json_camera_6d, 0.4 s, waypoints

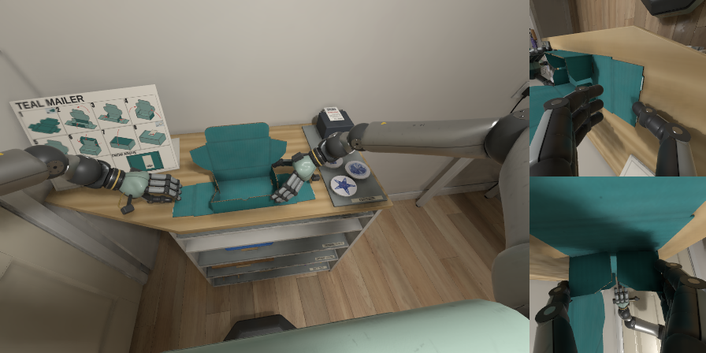R 34 18 713, -80 48 36, 17 75 -63, 126, tips 0 -78 143, 23 60 147, 0 69 148, -23 68 149. L -300 61 681, 68 33 65, -72 48 50, 42, tips 0 31 145, 23 -29 146, 0 -29 146, -23 -29 146. Base. Head -8 50. Camera 609, 0 -64 -77
{"right": {"position": [0.034, 0.018, 0.713], "rotation": [0.574, 0.446, 0.687, 0.171, 0.755, -0.633], "gripper": 0.126, "thumb": [0.000, -0.078, 0.143], "index": [0.023, 0.060, 0.147], "middle": [0.000, 0.069, 0.148], "ring": [-0.023, 0.068, 0.149]}, "left": {"position": [-0.300, 0.061, 0.681], "rotation": [0.147, 0.811, -0.566, -0.718, 0.481, 0.502], "gripper": 0.042, "thumb": [0.000, 0.031, 0.145], "index": [0.023, -0.029, 0.146], "middle": [0.000, -0.029, 0.146], "ring": [-0.023, -0.029, 0.146]}, "base": [0.000, 0.000, 0.000], "head": [-0.141, 0.871]}

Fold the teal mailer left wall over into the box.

{"right": {"position": [0.040, 0.015, 0.710], "rotation": [0.453, 0.505, 0.734, 0.173, 0.758, -0.628], "gripper": 0.114, "thumb": [0.000, -0.051, 0.151], "index": [0.023, 0.047, 0.149], "middle": [0.000, 0.047, 0.153], "ring": [-0.023, 0.050, 0.153]}, "left": {"position": [-0.301, 0.061, 0.682], "rotation": [0.147, 0.811, -0.566, -0.719, 0.481, 0.501], "gripper": 0.042, "thumb": [0.000, 0.031, 0.145], "index": [0.023, -0.029, 0.146], "middle": [0.000, -0.029, 0.146], "ring": [-0.023, -0.029, 0.146]}, "base": [0.000, 0.000, 0.000], "head": [-0.140, 0.871]}
